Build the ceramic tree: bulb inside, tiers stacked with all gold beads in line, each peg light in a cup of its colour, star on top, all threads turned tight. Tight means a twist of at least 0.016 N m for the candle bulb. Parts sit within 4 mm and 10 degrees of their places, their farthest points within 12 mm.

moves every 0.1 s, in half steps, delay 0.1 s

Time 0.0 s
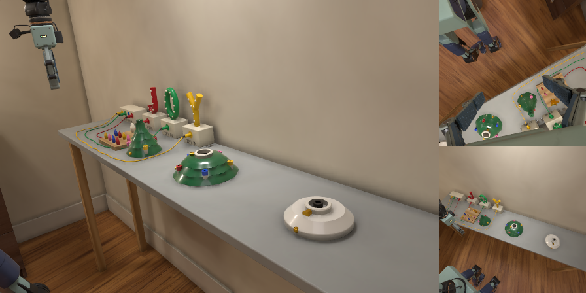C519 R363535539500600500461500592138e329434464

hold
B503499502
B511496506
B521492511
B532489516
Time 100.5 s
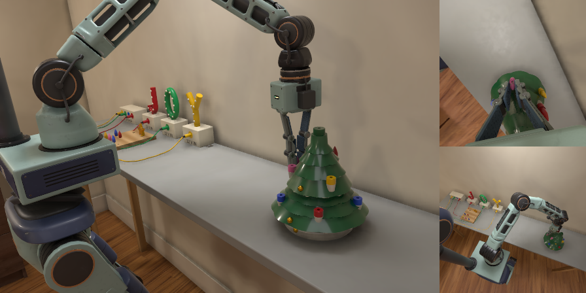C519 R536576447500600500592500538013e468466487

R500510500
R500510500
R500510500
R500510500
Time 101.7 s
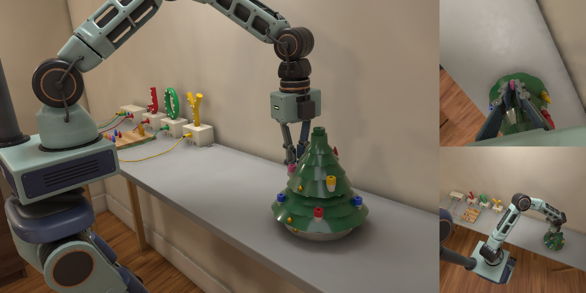C519 R536582447500600500592500538013e470469487

hold
hold
hold
hold
hold
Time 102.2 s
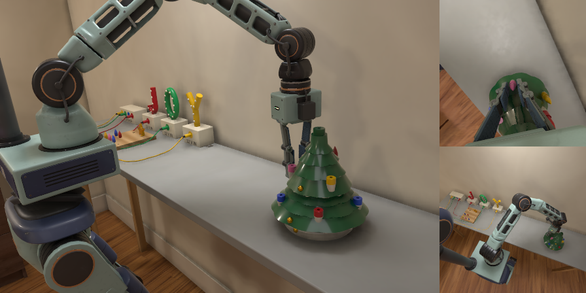C519 R536582447500600500592500538023e470469486

R500484500500500500503
R499462502
R491434508500498500500
R479416519500496500500
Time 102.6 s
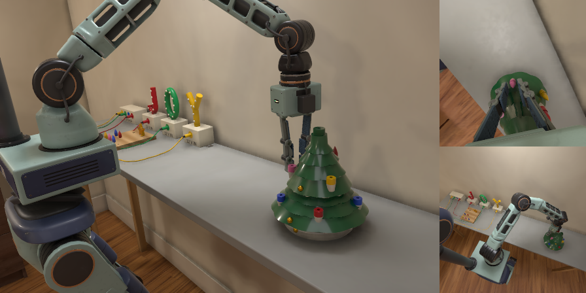C519 R536577448500600500592500539026e469467486

R460420537500492500500
R443436555500488500500
R431460567500484500500e419448527
R425482571499484502500
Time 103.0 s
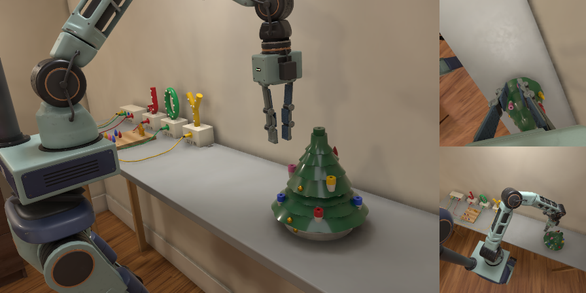C519 R526561457501600501589499545026e455455489

R424498575500484503500
R424506575500484503500
R423508574500484500500
R423510577500484500500
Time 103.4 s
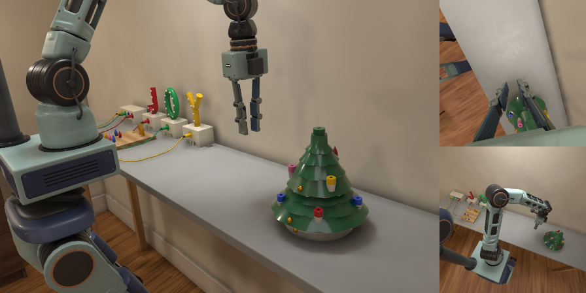C519 R509560474501600500583499556026e438446493

R422510578500482503500
R423510577500482503500
R422510576502484501500
R423510574502484501500
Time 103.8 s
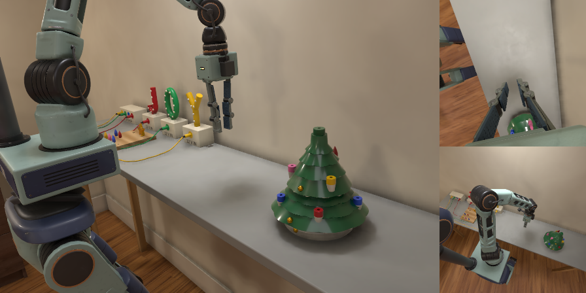C519 R492562491501600500575500567026e423440490

R426510574502484501500
R423510577500484503500e459490490
R422510576500484503500
R422510576502484501500
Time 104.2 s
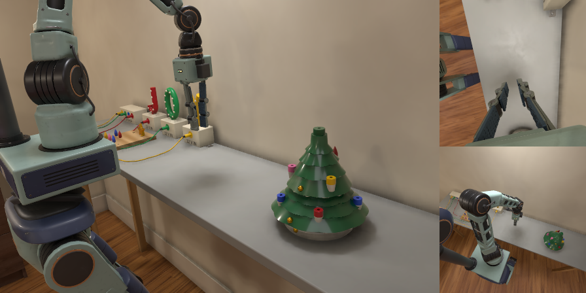C519 R475565507500600500566500575026e413437487

R420510577502482501500
R420510577500482500500
R423510577500484500500
R423510577502484501500
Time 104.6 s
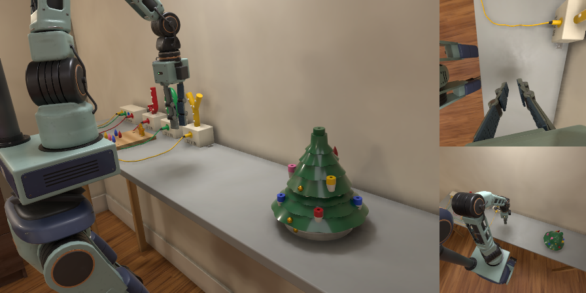C519 R457567524501600499555500583026e407436486

R424508575502484501500
R423510577502482501500
R422510576502482501500e468512533
R423510577502484501500
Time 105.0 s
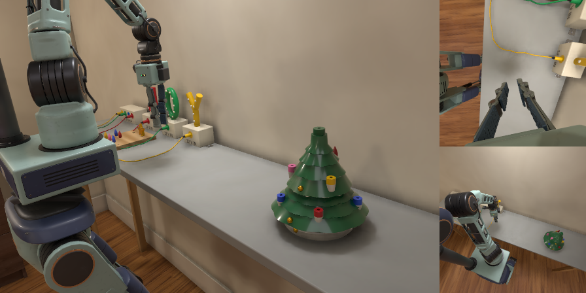C519 R440569540501600499544500590026e401437491

R423510574502484501500
R422510576502484501500
R420510577502484501500
R424510575502484501500
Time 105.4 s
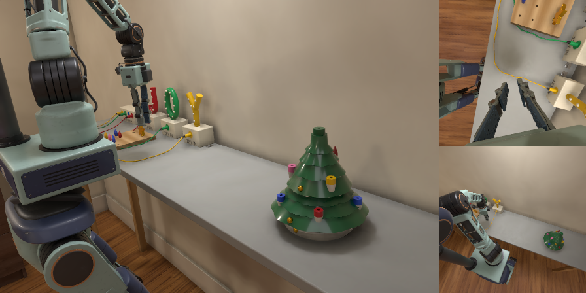C519 R423571557501600500533500594026e394441499

R423510577502482501500
R423508577502482501500
R423510577502484501500
R423510574502484501500e463534540
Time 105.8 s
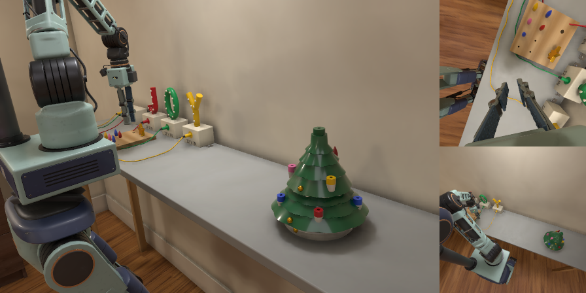C519 R406574574501600500520500598026e386447508

R424510575502484501500e463538540
R422512576502482501500e467542541
R424514575502484501500
R427516572502484501500
